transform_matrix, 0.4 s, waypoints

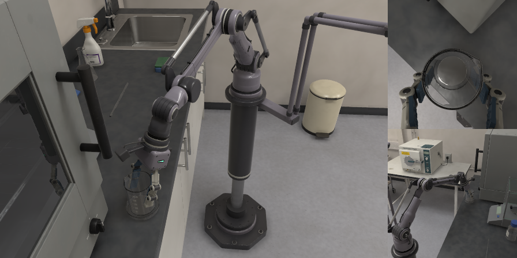R 641 239 61, 41 -1 -91, -2 -100 0, 69. Camera 860 761 695, -48 -62 -62, -78 63 -3
matrix: 0.912 -0.023 0.410 0.641 -0.020 -1.000 -0.010 0.239 0.410 0.001 -0.912 0.061; gripper: 0.069

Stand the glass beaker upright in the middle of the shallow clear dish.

matrix: 0.912 -0.022 0.410 0.641 -0.020 -1.000 -0.011 0.239 0.410 0.002 -0.912 0.054; gripper: 0.057
